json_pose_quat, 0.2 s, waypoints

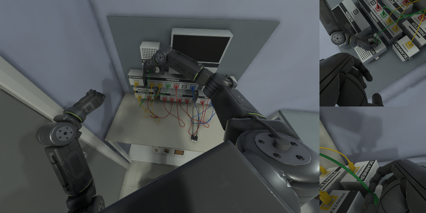R 695 -228 1190, 41 -25 -87, 52 85 0, 0, tips 17 30 90, 19 44 91, 5 37 53, -8 35 48, -18 34 44. L 538 98 1266, 98 5 -17, -5 100 0, 14, tips 14 -21 90, 14 -58 91, 5 -37 62, -8 -34 55, -18 -33 50. Base. Head -25 52. Camera 119 -31 1604, 56 -26 -79, -42 -91 0
{"right": {"position": [0.695, -0.228, 1.190], "rotation": [0.241, 0.263, 0.932, -0.067], "gripper": 0.000, "thumb": [0.017, 0.030, 0.090], "index": [0.019, 0.044, 0.091], "middle": [0.005, 0.037, 0.053], "ring": [-0.008, 0.035, 0.048], "little": [-0.018, 0.034, 0.044]}, "left": {"position": [0.538, 0.098, 1.266], "rotation": [0.642, -0.021, 0.766, 0.016], "gripper": 0.014, "thumb": [0.014, -0.021, 0.090], "index": [0.014, -0.058, 0.091], "middle": [0.005, -0.037, 0.062], "ring": [-0.008, -0.034, 0.055], "little": [-0.018, -0.033, 0.050]}, "base": [0.000, 0.000, 0.000], "head": [-0.434, 0.908]}

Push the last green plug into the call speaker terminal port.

{"right": {"position": [0.699, -0.231, 1.190], "rotation": [0.242, 0.263, 0.931, -0.067], "thumb": [0.015, 0.037, 0.087], "index": [0.017, 0.038, 0.088], "middle": [0.005, 0.038, 0.053]}, "left": {"position": [0.539, 0.098, 1.265], "rotation": [0.641, -0.021, 0.767, 0.016], "ring": [-0.008, -0.035, 0.054]}}
